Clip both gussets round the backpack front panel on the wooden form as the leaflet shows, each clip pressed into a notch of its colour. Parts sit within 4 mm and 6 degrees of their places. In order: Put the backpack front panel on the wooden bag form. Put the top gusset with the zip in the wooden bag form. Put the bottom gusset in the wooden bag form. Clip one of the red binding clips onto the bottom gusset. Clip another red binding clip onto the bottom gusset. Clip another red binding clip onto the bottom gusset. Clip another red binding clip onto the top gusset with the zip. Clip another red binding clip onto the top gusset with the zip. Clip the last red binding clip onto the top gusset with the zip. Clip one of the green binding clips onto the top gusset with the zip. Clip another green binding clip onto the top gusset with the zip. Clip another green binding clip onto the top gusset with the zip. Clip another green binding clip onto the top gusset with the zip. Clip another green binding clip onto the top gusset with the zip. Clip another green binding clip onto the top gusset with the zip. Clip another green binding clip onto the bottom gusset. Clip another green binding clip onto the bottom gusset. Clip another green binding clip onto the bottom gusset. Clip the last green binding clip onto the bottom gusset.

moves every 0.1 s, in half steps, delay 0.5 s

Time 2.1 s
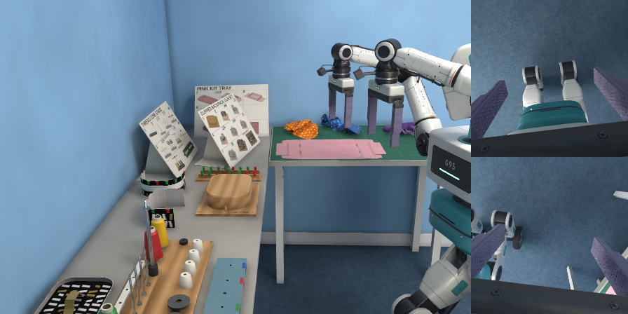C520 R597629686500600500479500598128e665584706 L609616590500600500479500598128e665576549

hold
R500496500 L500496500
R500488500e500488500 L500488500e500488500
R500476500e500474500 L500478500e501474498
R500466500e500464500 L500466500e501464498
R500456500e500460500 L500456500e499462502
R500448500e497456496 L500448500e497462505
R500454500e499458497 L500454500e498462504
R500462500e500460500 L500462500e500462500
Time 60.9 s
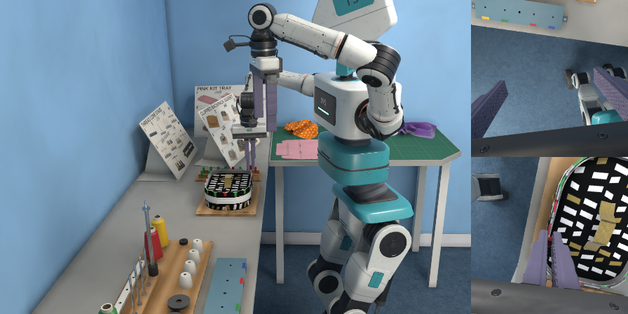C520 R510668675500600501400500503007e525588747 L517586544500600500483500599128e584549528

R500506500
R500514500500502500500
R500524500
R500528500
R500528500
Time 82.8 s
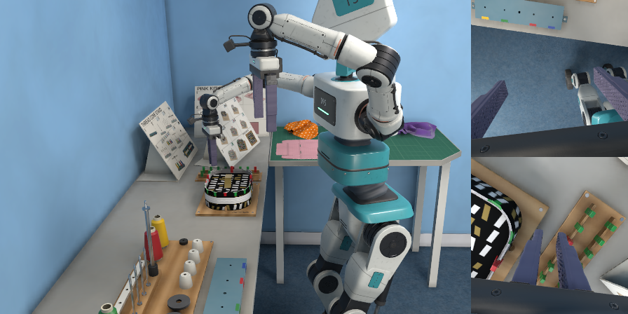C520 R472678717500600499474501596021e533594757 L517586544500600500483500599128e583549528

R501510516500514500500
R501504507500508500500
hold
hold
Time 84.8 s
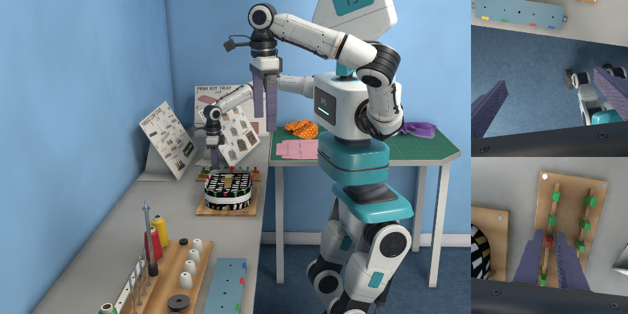C520 R473691728499600500511500599009e536599760 L517586544500600500483500599128e583549528

R501482498500496500500e504488502
R501466498500488500500e504480502
R501456494500480500500e502482501
R498456481501472498500e497486496
R497460470501466498500
R495466458500464500500
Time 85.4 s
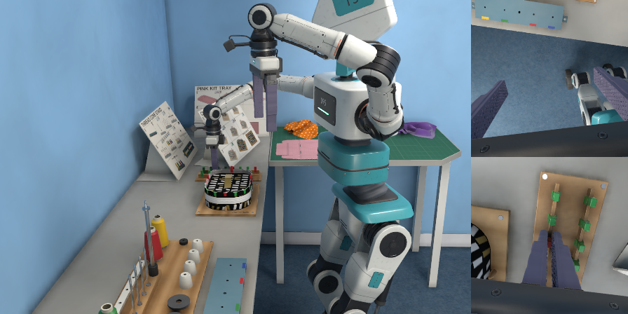C520 R473690728500600500510500599007e536599760 L517586544500600500483500599128e583549528

R494470451500464500500
R494470451500462500500
R492468450498462499500
R495470449498464499500
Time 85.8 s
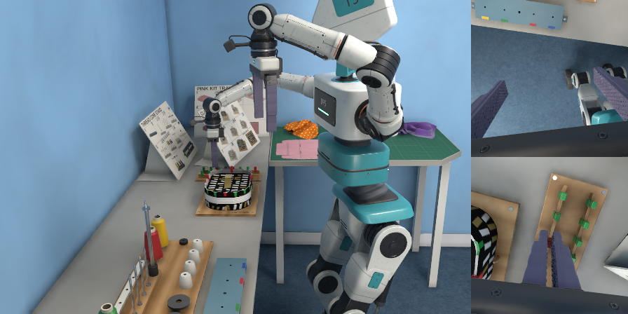C520 R473682726500600500496500600007e537595761 L517586544500600500483500599128e583549528

R495472449500464500500
R493476448500464500500
R492482446500464500500
R493490444500464500500e474488466
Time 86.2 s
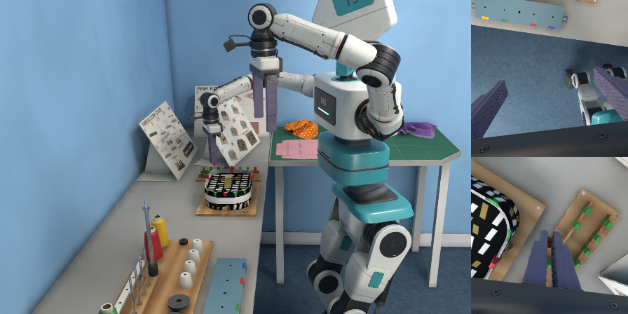C520 R471674715500600500467500595007e533593757 L517586544500600500483500599128e584549528

R493498444500464500500
R493500444500464500500
R494500442499464502500
R494500442499464502500
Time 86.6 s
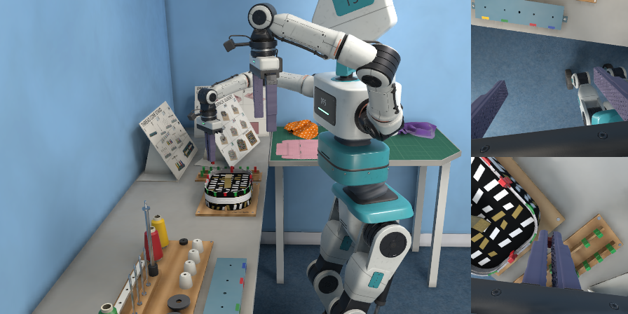C520 R470668704500600500442500582007e528591751 L517586544500600500483500599128e583549528

R492500441500464500500
R492500441500462500500
R493502444499464502500e478500457
R494506451499466502500e483498461
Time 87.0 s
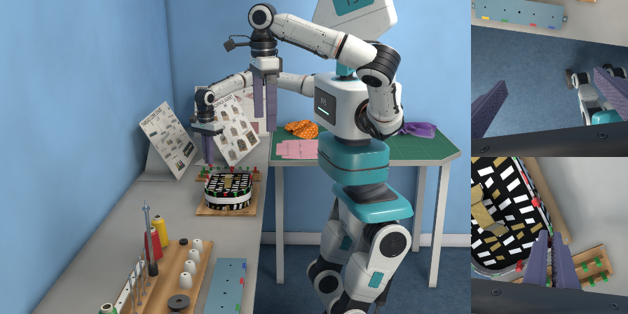C520 R469667691501600500422500562007e522590743 L517586544500600500483500599128e584549528

R495510460500468500500
R496514476498476499500
R499514488497484501500
R500508496499492502500
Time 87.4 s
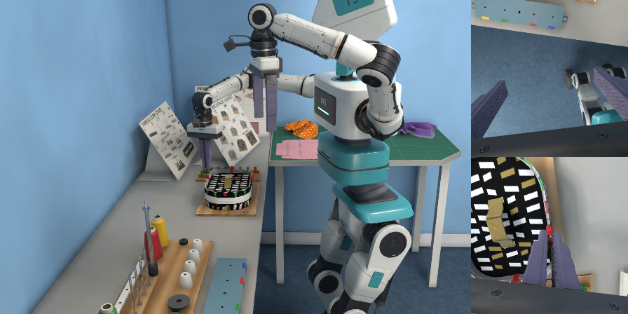C520 R467667678500600500407500537007e517590734 L517586544500600500483500599128e584549528

hold
hold
hold
R499508502
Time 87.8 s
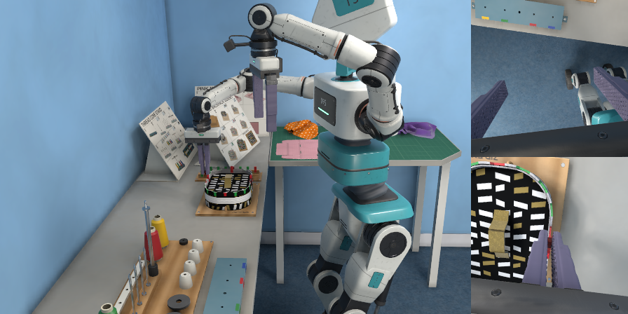C520 R466669669501600500401501514007e513591727 L517586544500600500483500599128e583549528

R499516502
R500522500
R500528500
R500528500
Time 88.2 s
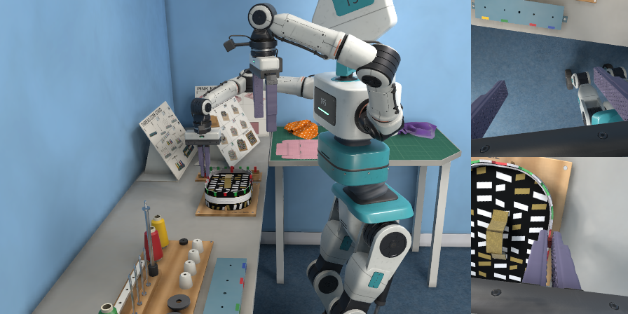C520 R466670669500600500401500510007e513592727 L517586544500600500483500599128e583549528

R500526500
R500518500
R500520500501500498500
R500520500501500498500
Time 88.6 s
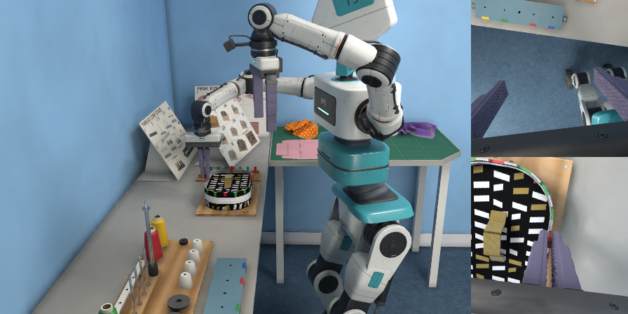C520 R466673669500600500401500511007e513593726 L517586544500600500483500599128e583549528

hold
R500512500
R500504500
R500496500
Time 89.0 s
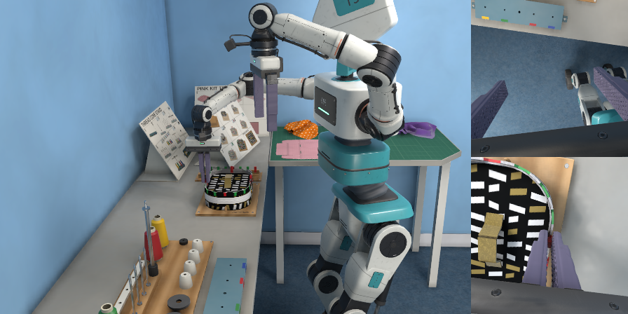C520 R466677669499600500401499511007e513595726 L517586544500600500483500599128e583549528

R500490500
R500490500
hold
hold
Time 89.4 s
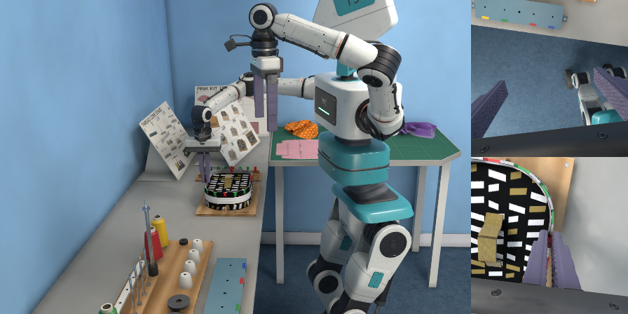C520 R466677669500600500401500511007e513595726 L517586544500600500483500599128e584549528

hold
R500502500
R500506500
R500508500
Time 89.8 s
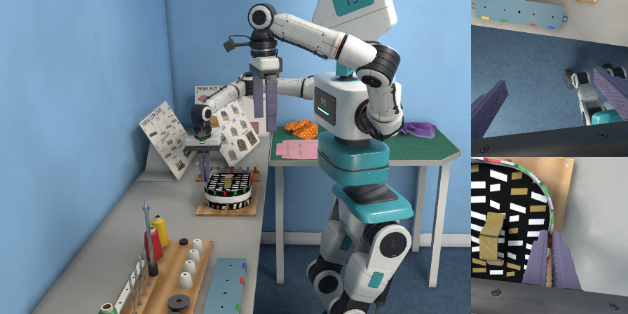C520 R466676669500600500401500511007e513595726 L517586544500600500483500599128e583549528

R500506500500500500514
R500504500
hold
hold
hold
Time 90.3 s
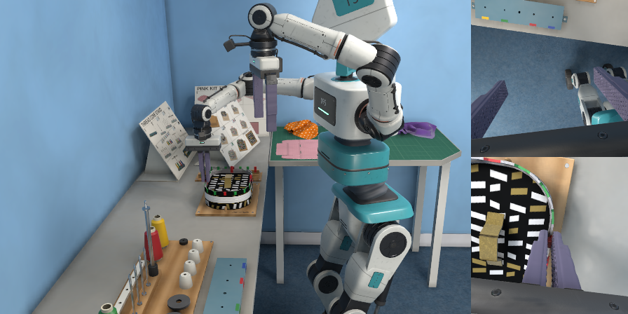C520 R466676669500600500401500511007e513595726 L517586544500600500483500599128e583549528

hold
R500498500
R500492500500502500500e499490497
R502482501500504500500e500486500
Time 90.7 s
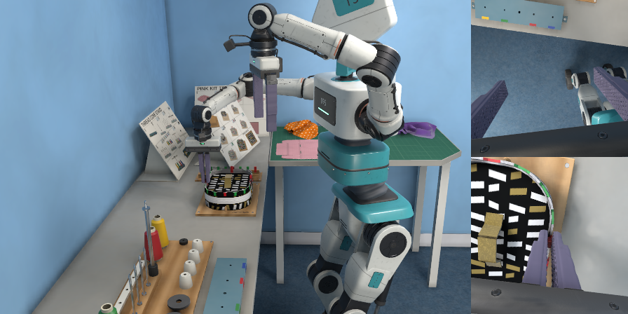C520 R466677669500600500401500511015e513596726 L517586544500600500483500599128e583549528

R505476509500512500500e506482511
R508474521500520500500e509484522
R513480539500528500500
R517490552500534500500
R521498559501536498500
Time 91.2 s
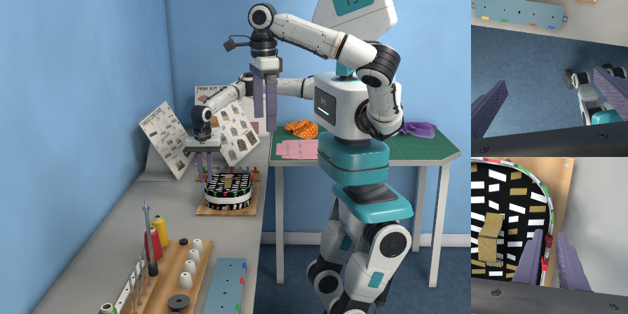C520 R466676669500600500401500511021e513595726 L517586544500600500483500599128e583549528

R521500559501536498500
R522500561500536500500
R522500561500536500500
R522500561501538498500e535496547
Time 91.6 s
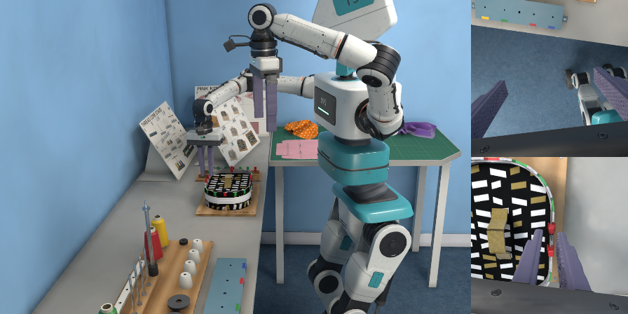C520 R468671674500600500403500526021e515592731 L517586544500600500483500599128e584549527

R522500561501538498500e535494543
R520500560500536500500
R522502561500536500500
R521506559501536498500
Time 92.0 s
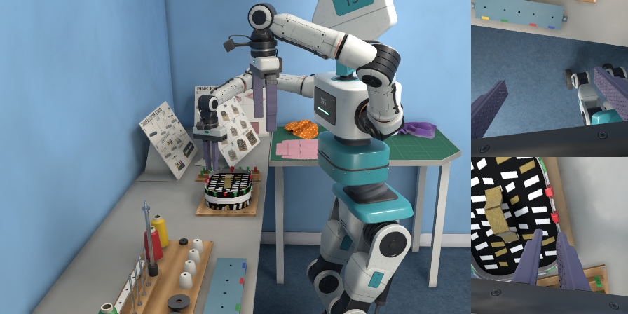C520 R473671687500600500414500552021e521591743 L517586544500600500483500599128e584549527

R522510557501536498500
R520518556500536500500
R520524556500536500500
R520528556501536498500
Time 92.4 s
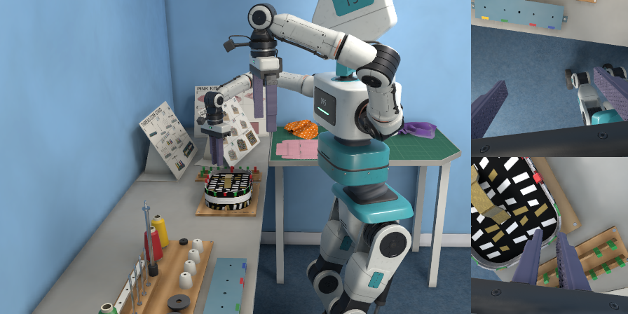C520 R477671701500600500433500574021e530591754 L517586544500600500483500599128e583549528

R518528555501536498500
R518528555500536500500
R521528554500536500500
R520526551500536500500
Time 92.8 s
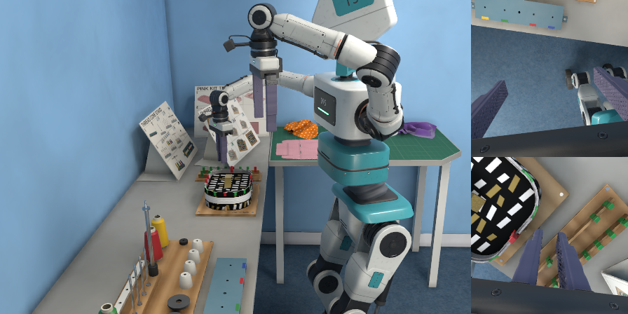C520 R482673714500600500457500590021e539593762 L517586544500600500483500599128e583549528

R517524548500532500500
R512518536500524500500
R507512523502516501500
R504506511
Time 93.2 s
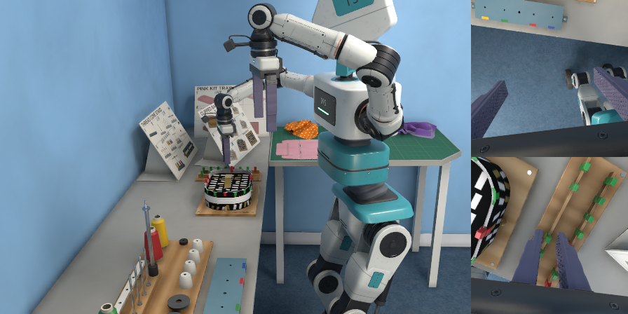C520 R486679726500600500484500599021e547597768 L517586544500600500483500599128e583549528

hold
hold
R500506500
R500512500
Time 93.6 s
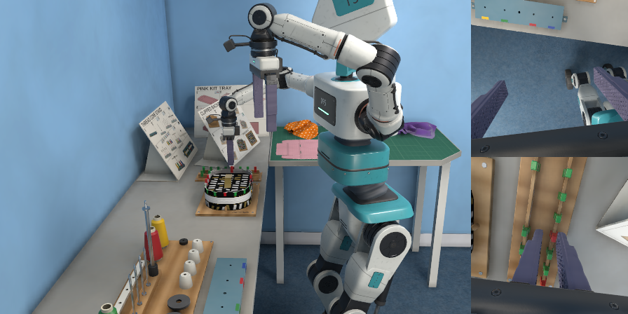C520 R490685736500600499508501600021e554599772 L517586544500600500483500599128e583549528

R500520500
R500524500e490498498
R500520500e492498498
R500510500e496500500
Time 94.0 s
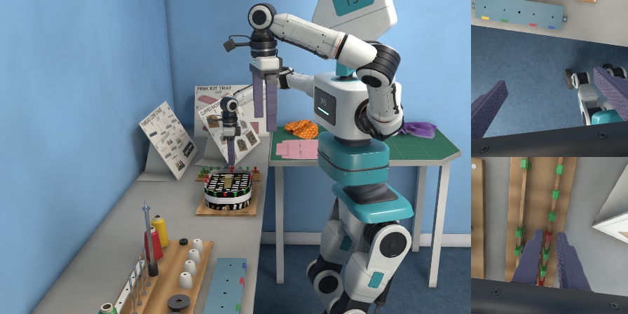C520 R491686738500600500511500599021e555599772 L517586544500600500483500599128e583549528

R499504502e497502501
Re502500501
R500500500
R500500500498500499479
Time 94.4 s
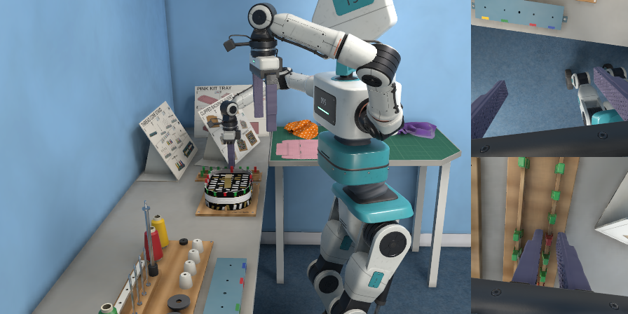C520 R491690738500600500511500599021e554599771 L517586544500600500483500599128e584549528

hold
hold
hold
hold
hold
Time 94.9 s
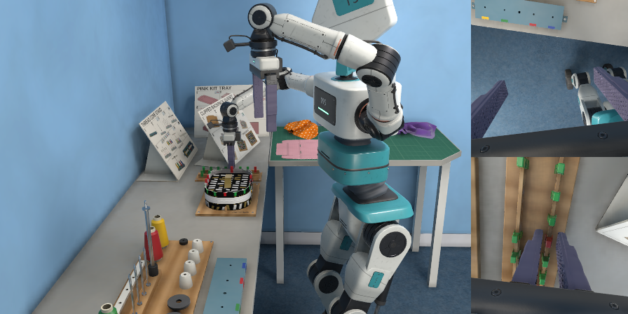C520 R491691738500600500511500599021e553599771 L517586544500600500483500599128e584549527

R500498500
R500490500
R501480498500498500500
R503466495500488500500
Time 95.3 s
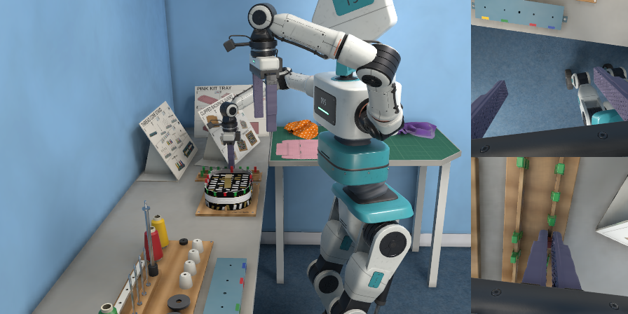C520 R490691738500600499511501599007e553599771 L517586544500600500483500599128e584549528

R503456488500480500500
R506456472500472500500
R510460456501466498500
R511466443501464498500
R516472437500462500500
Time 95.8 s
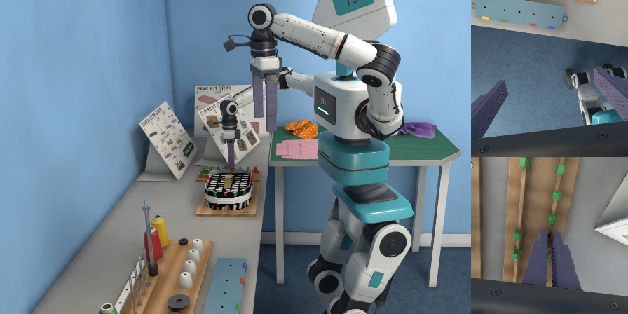C520 R491688738500600499509501600007e554599772 L517586544500600500483500599128e584549528

R516472437500462500500e479484488
R515472436500464500500
R515472436498464499500
R515472436498464499500
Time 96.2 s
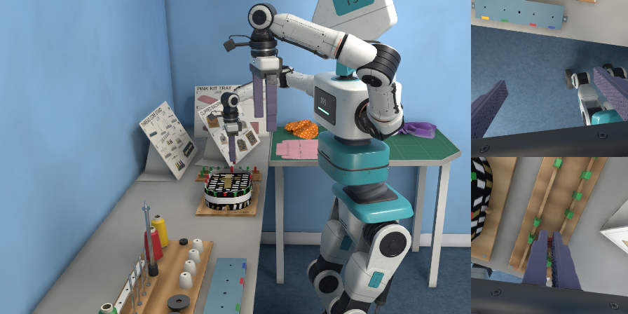C520 R492678730500600500486500599007e554598772 L517586544500600500483500599128e584549528

R515476436500464500500
R516482432500462500500
R516490432499464497500
R516496432499464497500e457484464
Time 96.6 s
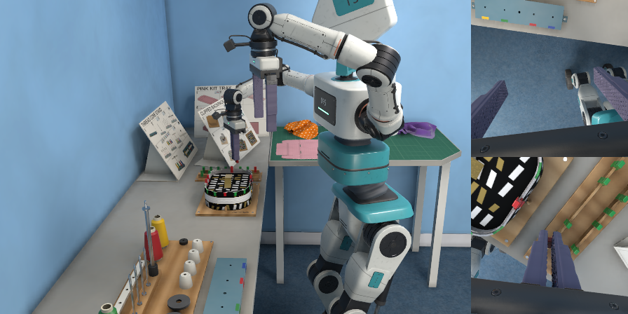C520 R496672716500600500458500591007e549595769 L517586544500600500483500599128e584549528

R517498431500464500500
R517498431499464502500
R517500431497462501500
R515500430498464499500
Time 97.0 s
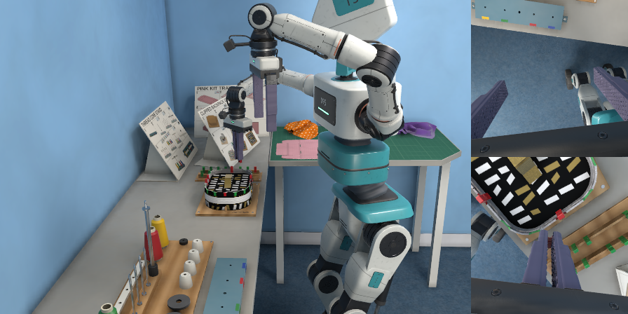C520 R499667701500600500434500575007e542592764 L517586544500600500483500599128e584549528

R517500431500464500500
R516502432500464500500e462490449
R515506441498464499500e468490450
R510510450498468499500
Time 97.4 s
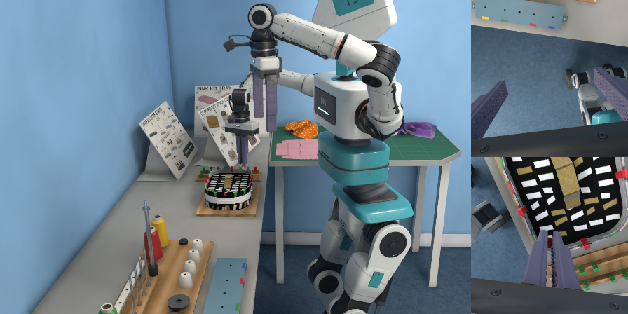C520 R503667686500600501415500553007e532589756 L517586544500600500483500599128e584549528

R506514468498476499500
R503514484498484499500
R503508495
R501502498
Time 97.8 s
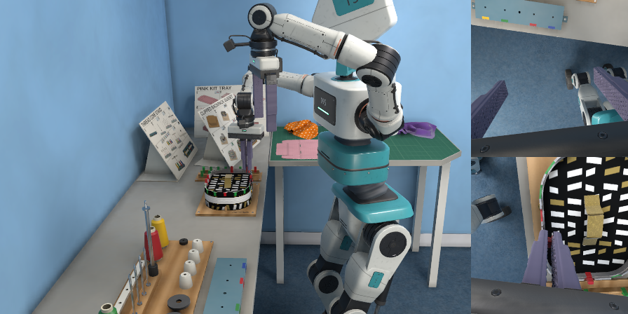C520 R507667670500600501404500527007e523588744 L517586544500600500483500599128e584549528

hold
hold
R500508500
R500516500501500503500
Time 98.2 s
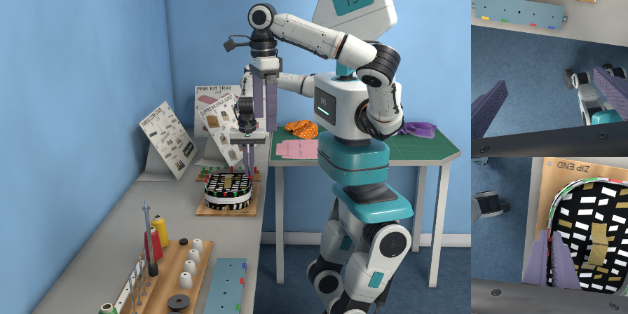C520 R508670664501600500401501511007e519588737 L517586544500600500483500599128e584549528

R500522500
R500528500
R499528502
R499526502
R500518500
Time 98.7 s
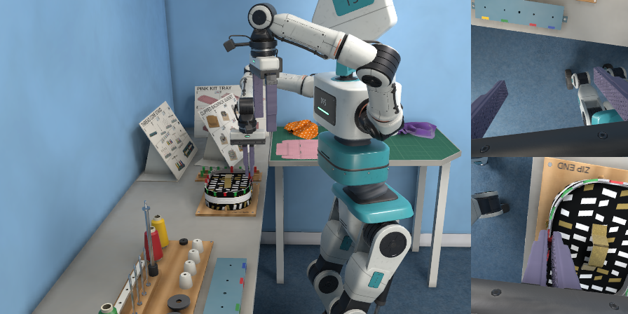C520 R508671664501600500401501511007e518589737 L517586544500600500483500599128e584549528

R499518502
R499520502
R499518502
R499512502
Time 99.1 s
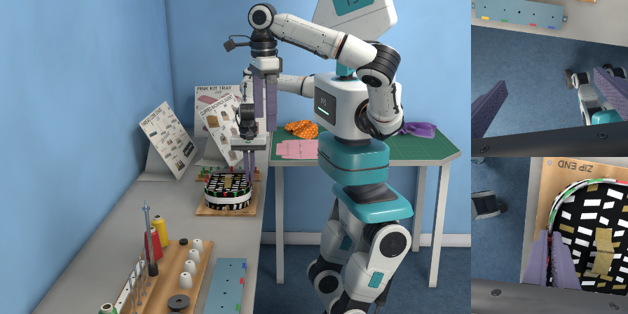C520 R508676664500600500401500511007e518591736 L517586544500600500483500599128e584549528

R499504502
R500498500
R500490500
hold
hold
